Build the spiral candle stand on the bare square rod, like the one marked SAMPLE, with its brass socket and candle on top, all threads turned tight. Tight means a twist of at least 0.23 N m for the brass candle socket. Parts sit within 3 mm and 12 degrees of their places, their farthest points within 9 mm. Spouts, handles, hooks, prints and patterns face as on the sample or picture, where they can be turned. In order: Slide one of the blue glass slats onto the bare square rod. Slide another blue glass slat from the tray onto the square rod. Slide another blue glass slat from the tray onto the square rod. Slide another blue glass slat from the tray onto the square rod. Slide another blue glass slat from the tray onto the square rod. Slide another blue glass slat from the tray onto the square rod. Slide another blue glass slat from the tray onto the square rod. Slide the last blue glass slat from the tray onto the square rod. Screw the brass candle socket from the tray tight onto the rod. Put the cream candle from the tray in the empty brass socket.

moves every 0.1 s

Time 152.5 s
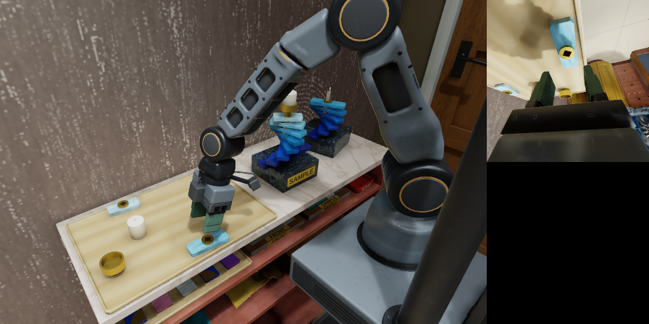C532 R474633391476596484555500416050e540523385

R499503500
hold
hold
R500500500
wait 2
R501506499
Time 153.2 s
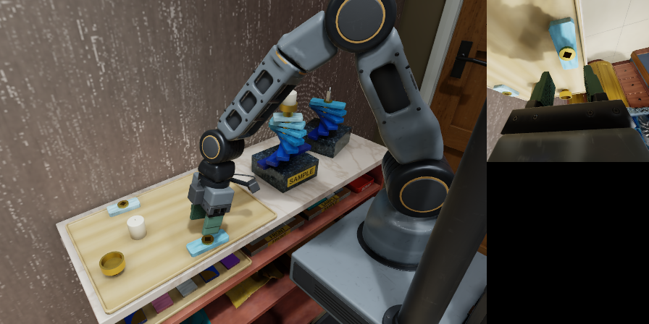C532 R474634391475596484554500416050e540523385

R501513498
R501522498501500500500
R500525499
R500522500
R500514500500500500460
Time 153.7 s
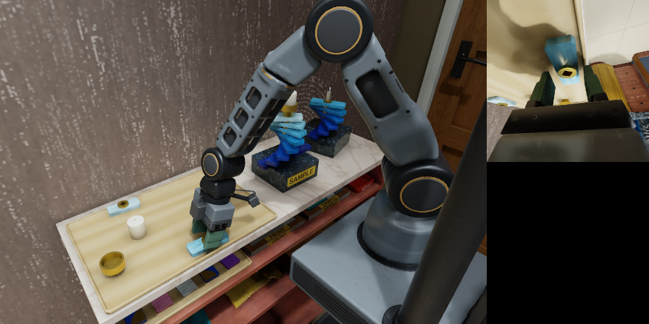C532 R474645390476596485555500416050e533527386

R501507500500500500460
R500503500500500501460
hold
R500500500500500500460
R500500500500500500464
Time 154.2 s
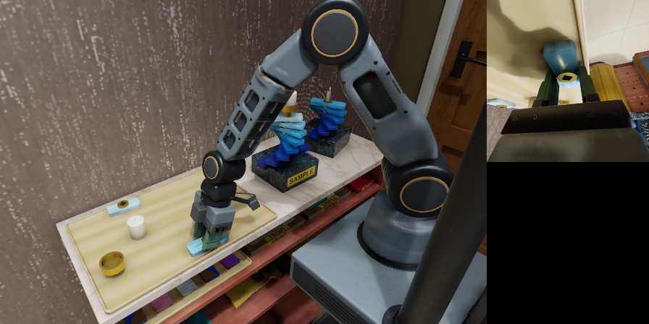C532 R474646390475596485554501416035e532528387

hold
hold
hold
R501494500
R501485500
R503472502
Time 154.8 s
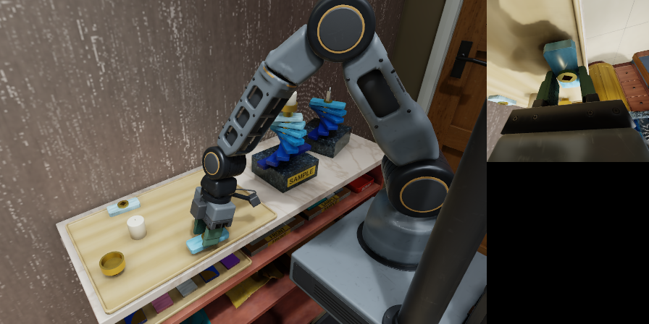C532 R474642390475596485554501416035e534527386

R507461504500501499500
R517456508500503500500
R528457513500504500500
R539464518500505500500
R545470521500506500500
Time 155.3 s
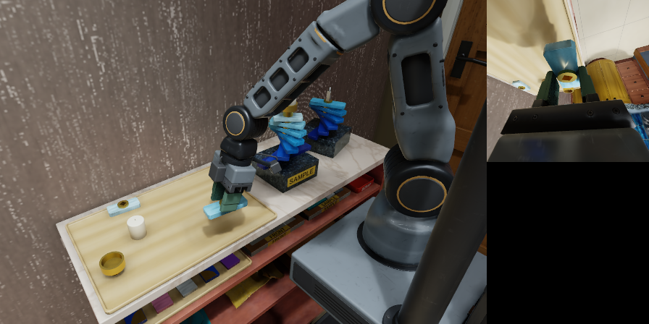C532 R488622397474595486549501413035e555517383

R547475522500507500500
R548476522500507499500
R548476523500507499500
R548476524500506499500
R547477525500506500500
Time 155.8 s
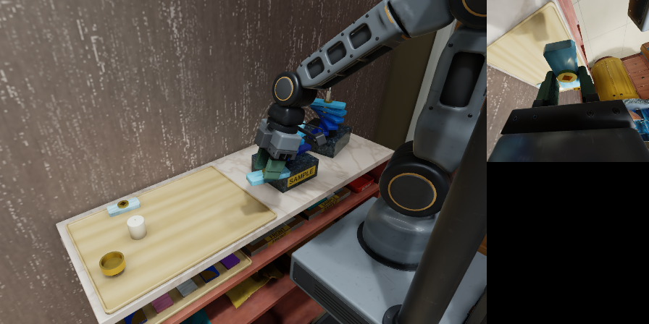C532 R512609409472595489538501408035e580513374

R546478527500507500500
R545478530500507500500
R544479533500507499500
R542480536500507499500
R541481539500507500500
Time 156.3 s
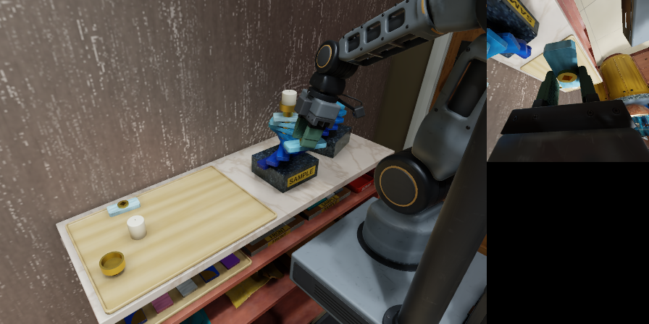C532 R535598425471595492526500403035e585515362

R538483541501507500500
R536485544501507499500
R534486546500507499500
R532487549500507500500
R529489551500507500500
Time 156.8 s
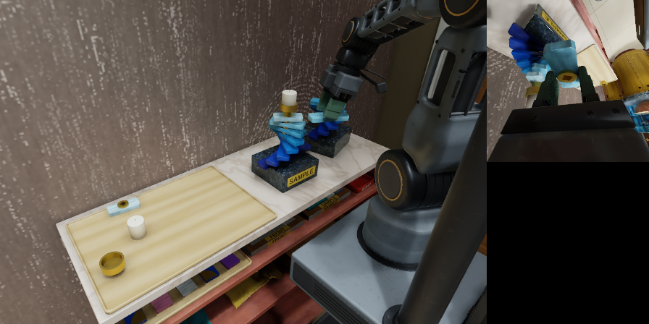C532 R552591448470595496513500401035e578513370

R526491553501507500500
R523493554501507500500
R521494555500507500500
R518495557500507500500
R515497557501506500500
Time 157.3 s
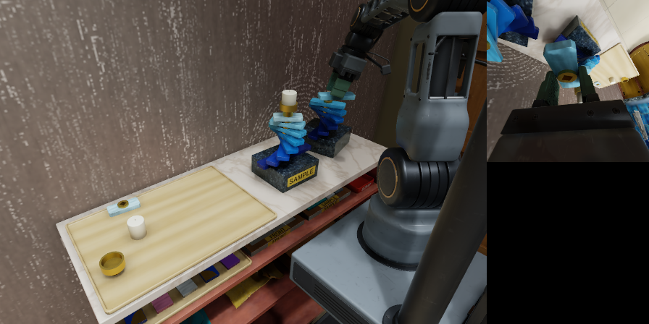C532 R563587476470595499501500400035e577515393

R512499557501506500500
R511500558501506500500
R509501558501505500500
R507503555500505500500
R506507550500505501500
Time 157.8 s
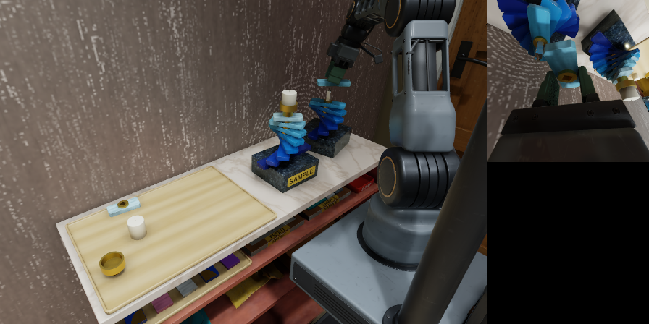C532 R567587505471596502492500400035e578526418

R505511543501504501500
R503512529
R501512515501502500500
R500508506
hold
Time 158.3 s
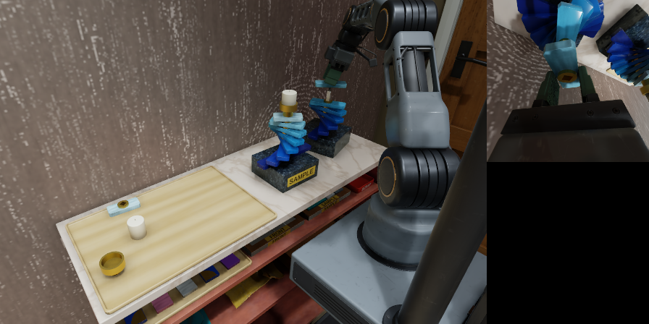C532 R568592516470595504488501401035e579534430

hold
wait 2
R500505500
R501509500
R501511500
R500510499
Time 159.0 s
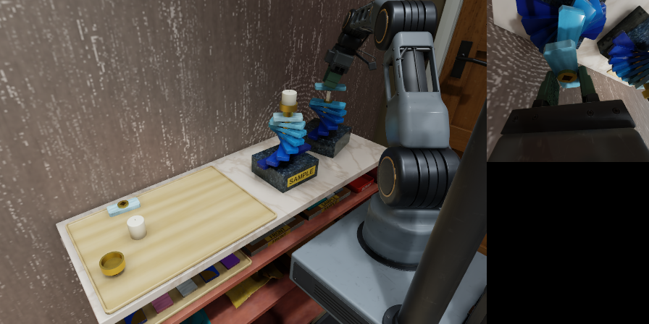C532 R568595516470595504488501401035e579535430

R500510500
R500511500
R500514500
R500517500
R500514500
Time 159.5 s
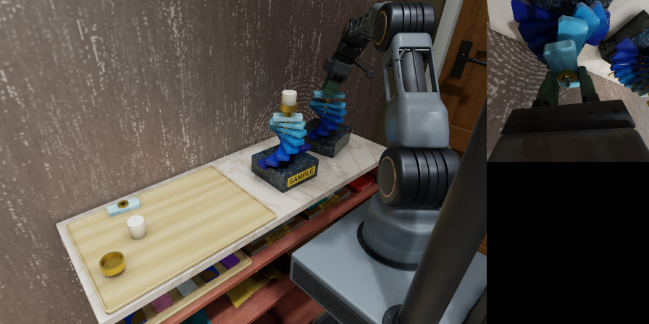C532 R568602516470595504488501401035e579536431

R500510500500500500510
R500505500500500500508
hold
hold
hold
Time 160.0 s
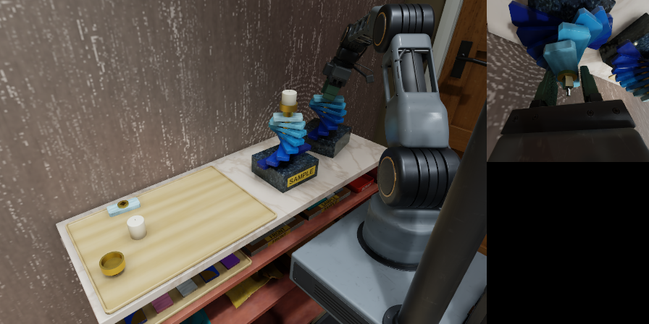C532 R568605516470595504488501401043e579537432

hold
R500500500
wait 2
R501494500500500500507
R502487499
R505474495500499500500
R505465490
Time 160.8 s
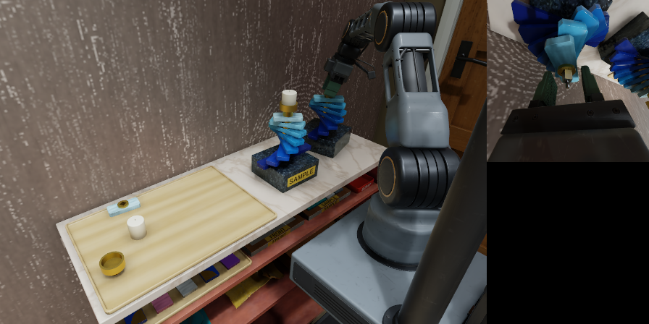C532 R569600515470595504488501401046e579535430

R493460482500497500500
R478462474500496500500
R467466469500495500500
R464469467500494500500
R461473467500494501500
